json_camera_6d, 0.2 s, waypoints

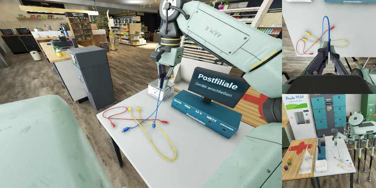R 97 -43 416, 0 81 58, 69 42 -59, 3. Base. Camera 475, 0 -82 -58
{"arm": {"position": [0.097, -0.043, 0.416], "rotation": [0.722, -0.401, 0.563, 0.691, 0.420, -0.588], "gripper": 0.003}, "base": [0.000, 0.000, 0.000]}

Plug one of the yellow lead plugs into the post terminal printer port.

{"arm": {"position": [0.114, -0.056, 0.419], "rotation": [0.724, -0.404, 0.558, 0.689, 0.421, -0.589], "gripper": 0.000}, "base": [0.000, 0.000, 0.000]}
